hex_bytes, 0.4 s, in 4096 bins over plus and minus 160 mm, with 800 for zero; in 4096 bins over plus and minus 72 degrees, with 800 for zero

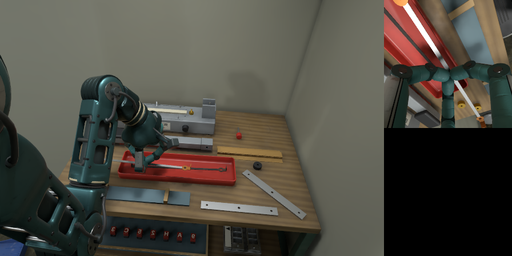R -103 514 481, -1 100 0, -90 -1 -43, 2, tips 0 -7 136, 11 6 136, -7 4 136. Base. Camera 574, 2 63 78, 100 -4 0

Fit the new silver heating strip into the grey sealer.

4315BE70E800800800FFF800800800800800800800800800800800800
